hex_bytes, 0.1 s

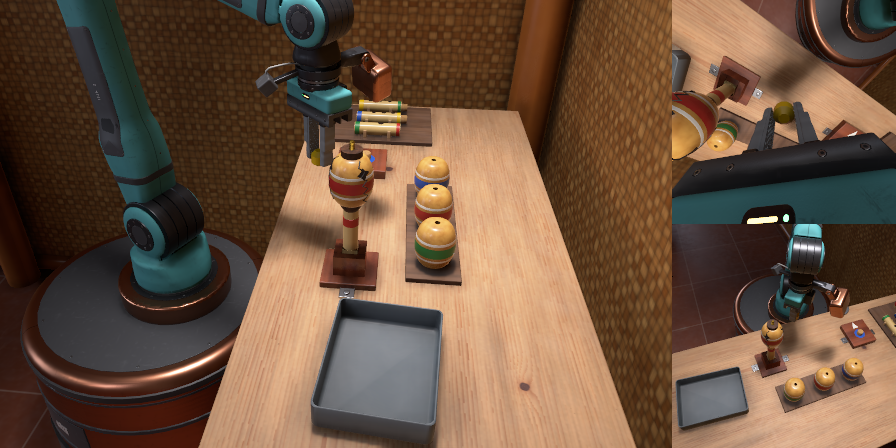R -27 454 868, 0 100 0, -62 0 79, 27. Camera 616, 0 56 83, 100 0 0

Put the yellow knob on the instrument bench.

7E782E9197FB8098DCFFF
